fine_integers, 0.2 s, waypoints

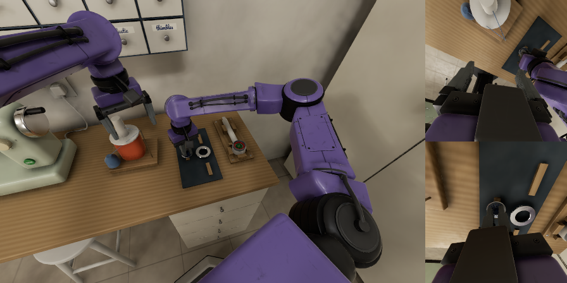R 513 -192 35, 0 0 -100, -2 -100 0, 13. L 516 -57 238, 0 0 -100, 0 -100 0, 94. Camera 115 -45 553, 55 -38 -75, -57 -82 0
51296,-19207,3501,-31411,351,16,1272,51594,-5721,23803,-31415,-2,-2,9400

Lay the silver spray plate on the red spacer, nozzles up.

51194,-19383,5133,-31408,352,-7,948,51608,-5706,23801,-31416,-2,-5,9400
